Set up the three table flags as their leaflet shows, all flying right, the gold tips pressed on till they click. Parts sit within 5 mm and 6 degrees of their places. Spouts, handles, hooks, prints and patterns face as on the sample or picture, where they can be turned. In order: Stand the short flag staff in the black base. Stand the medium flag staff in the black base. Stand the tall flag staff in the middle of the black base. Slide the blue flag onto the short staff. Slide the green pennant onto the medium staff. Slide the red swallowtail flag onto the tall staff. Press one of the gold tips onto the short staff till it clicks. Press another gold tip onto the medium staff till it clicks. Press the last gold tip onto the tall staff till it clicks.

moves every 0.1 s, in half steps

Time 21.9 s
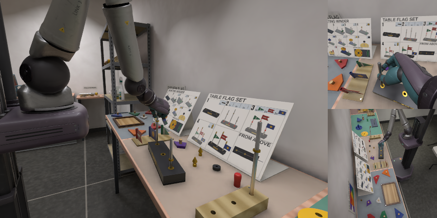C512 R493545433485578561596498527000t516537624i517556625m507545562r490543556l478542551e465431351

R493498494504500484500
Rt502511496
hold
hold
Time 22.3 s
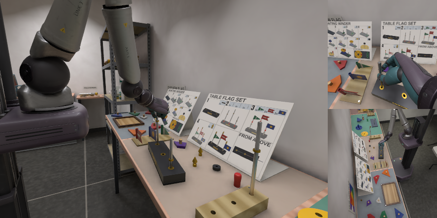C512 R492545433489578562596492527000t516537624i517556625m507545562r490543556l478542551e466431352

hold
R500502500499500506500
R500504500498500508500
R500504500498500508500
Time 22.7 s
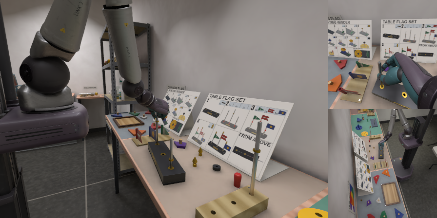C512 R493546433487578561596495527000t516537624i517556625m507545562r490543556l478542551e466431352

hold
hold
R499498498
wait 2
R500500500
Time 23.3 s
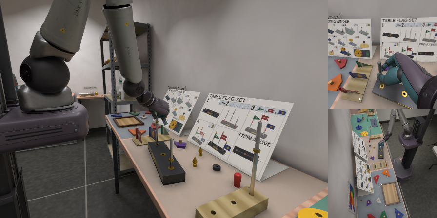C512 R493546433486578561596497527000t516537624i517556625m507545562r490543556l478542551e466431351

R504500501
R504502499
R502504499
R499506498
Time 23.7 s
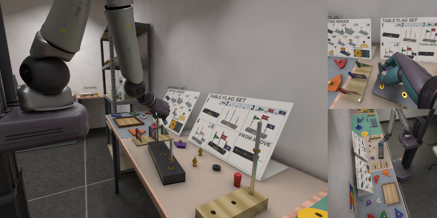C512 R493546433486578561596497527000t516537624i517556625m507545562r490543556l478542551e467432351

R498506500
hold
hold
hold
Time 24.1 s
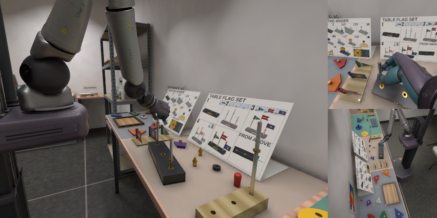C512 R493547433486578561596497527000t516537624i517556625m507545562r490543556l478542551e468433351

R494512499500500498500
R492524498501500496500
R492532498501500496500
R494532499
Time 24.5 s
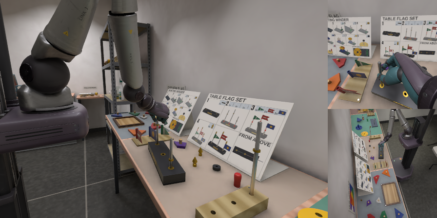C512 R493551433487578561596495527000t516537624i517556625m507545562r490543556l478542551e471436352

R496522499
hold
hold
hold
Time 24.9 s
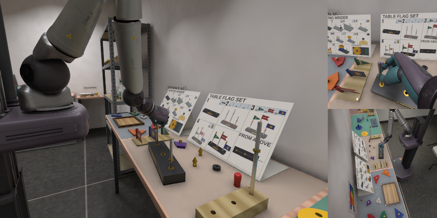C512 R493554433487578561596495527000t516537624i517556625m507545562r490543556l478542551e474438353

R498500500t501508498i501491497
Rt500503499i500497499
Rt500499500i500501500
R499500498t500497500i500503500
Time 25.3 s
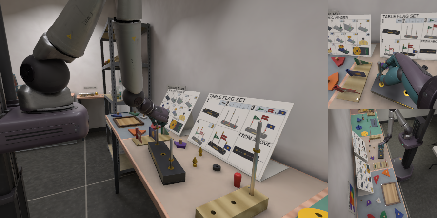C512 R493554433487578561596495527001t516535624i516558626m507545562r490543556l478542551e475439353

Rt500495500i500505500
Rt499485500i499516500m500499505r500498504l501498502
R500494490t499488500i499513500m500499504l500499503
R503488478m500499508r500498507l501498506
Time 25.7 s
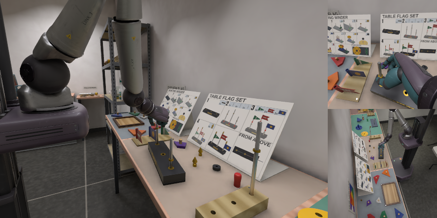C512 R493554432487578561596495527020t515523624i516571625m507544566r490541559l478540554e474439352

R505482464m500499507r500500504
R506480458m500500506r500500502l500500503
R505482462r500500502l500500502
R505486470m500500502r500500502l500500502
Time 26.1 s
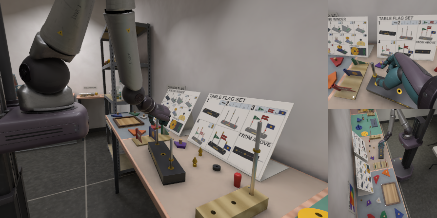C512 R494550426487578561596494527022t515521624i516572625m507544573r490541563l478540558e469436346

R502492482
Rr500500502
hold
Rr500499501
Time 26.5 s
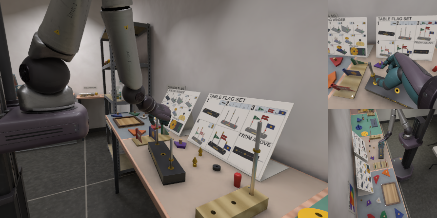C512 R494550424487578561596495527021t515521624i516572625m507543574r490541566l478540559e467435343

hold
hold
R508496483500506500500
R521494464500514500500
R538490437500524500500
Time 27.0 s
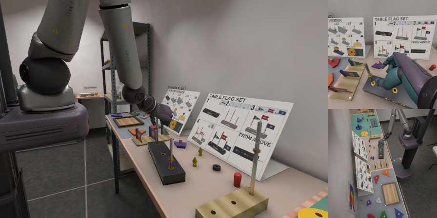C512 R497549421490578562597495522021t515521624i516572625m507543574r490540566l478540559e466435342

R551488416502532500500
R563488402502538500500
R567488395501542502500
R569488391501542502500
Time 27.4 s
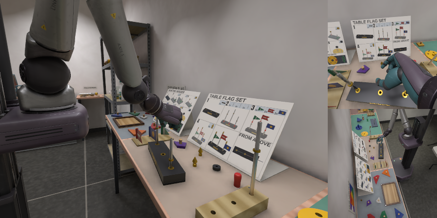C512 R508548404503577563600496500022t515521624i516572625m507543574r490540566l478540559e459433337

R569488391501542502500
R570490389500542500500
R568492391500542500500
R568494391500544500500
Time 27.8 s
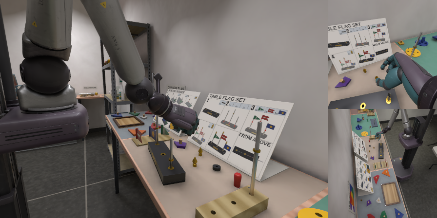C512 R520546385518577561597496475021t515521624i516572625m507543574r490540566l478540559e454431333

R566498390501544502500
R566500388501544502500
R566502388501542502500
R566504388500542500500
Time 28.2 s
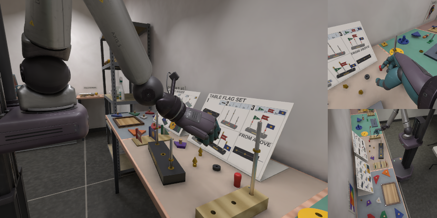C512 R533546366532577556587498451021t515521624i516572625m507543574r490540566l478540559e453431332

R564504390500542502500
R563504392500542502500
R564506396501542502500
R565512417502538500500
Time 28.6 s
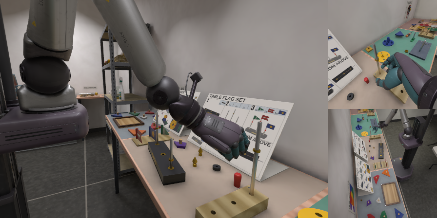C512 R544547347544577547573500432021t515521624i516572625m507543574r490540566l478540559e457433333

R567518446500530500500
R559520485500518500500
R551520512
R541518526
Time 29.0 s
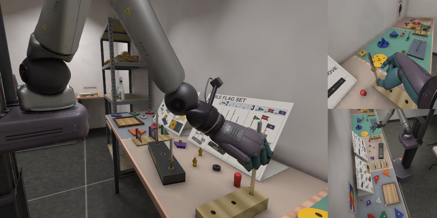C512 R555551344548577542565500424021t515521624i516572625m507543574r490540566l478540559e465437337

R533512526
R518506519
hold
hold
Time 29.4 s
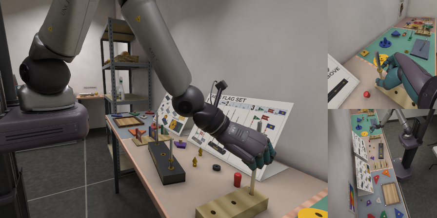C512 R558553347549577542565500424021t515521624i516572625m507543574r490540566l478540559e470439341

R498498500
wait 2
R500500500t500504500i500495500
R500500498
hold
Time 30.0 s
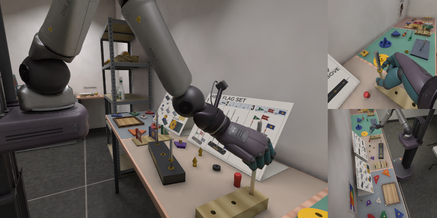C512 R559553346549577542565500424017t515524624i516569625m507543574r490540566l478540559e470439341

R498500500t500503500i500495500
Rt500503500i500495500
Ri500495500
Rt500503500i500495500
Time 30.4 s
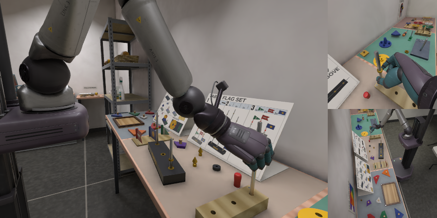C512 R559553346549577542565500424011t515527624i516564626m507543574r490540566l478540559e470439341

Rt500503500i500495500
Rt499503500i500495500
Rt500504500i501494500
Ri501494500
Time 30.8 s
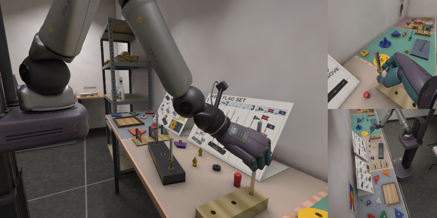C512 R559553346549577542565500424005t515531624i516558626m507543574r490540566l478540559e470439341

Rt500504500i501494500
Rt500504500i500495499
Rt500502499
Rt500507498i501492497m500500498r500500498l501500499
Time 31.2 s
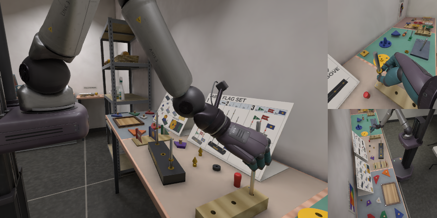C512 R559553346549577542565500424001t515532625i516554626m507543574r490540566l478540559e470439341

Rt501512496i502488495m500500497r500500497l501500497
R498488500t501513496i502488495m500500497
R498472500t502514496i502487495m500500497r500500497
R498452500t502513496m500500497r500500497l500500498
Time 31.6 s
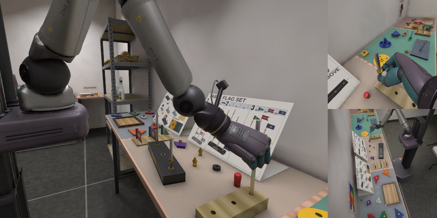C512 R559552346549577542565500424000t515533624i516553625m507543571r490540563l479540556e469438341

R496436501m500500497l500500498
R494428501t502511497i502488496m500500497r500500497l500501498
R492424498t502512496i502487495m500500497l500501498
R488420497500506500500m500500497r500501497l500501498
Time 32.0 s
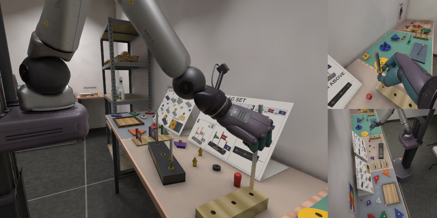C512 R558540346549577542565500424000t515533624i516553626m507543567r490540559l479540554e462431344

R483414494500516500500m500500497l500501498
R475406494498524500500l500501498
R467402490498528500500m500501498r499501499
R467410490500528500500
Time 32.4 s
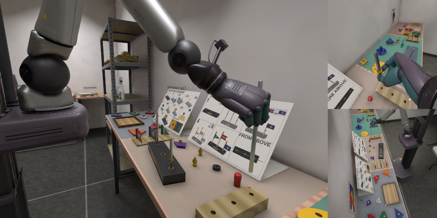C512 R555525345553577535556499417000t515533624i516553626m507544564r490541557l478542551e453421359

R473426491500522500500
R483452494500514500500m500501499r500501499
R491476496500508500500
hold
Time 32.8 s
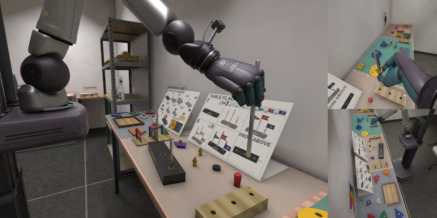C512 R552516343556577530547500412001t515533624i516553626m507545563r490542556l478542551e447418371

hold
hold
hold
R498498500
